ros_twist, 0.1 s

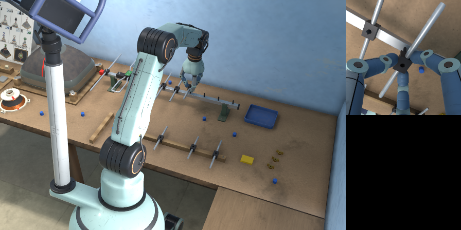R 532 -29 846, -1 7 -100, 1 -100 -7, 22, tips 0 -17 146, 18 9 147, -18 10 147. Base. Camera -751 -471 1915, 68 28 -68, 38 -92 0

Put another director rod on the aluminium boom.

twist: {linear: {x: 0.004, y: 0.005, z: -0.010}, angular: {x: 0.00, y: 0.00, z: 0.00}}
gripper: {position: 0.007}
thumb: {thumb_x: 0.000, thumb_y: 0.000, thumb_z: 0.000}
index: {index_x: 0.000, index_y: 0.000, index_z: 0.000}
middle: {middle_x: 0.000, middle_y: 0.000, middle_z: 0.000}
cmd_vel: {linear: {x: 0.000, y: 0.000}, angular: {z: 0.00}}
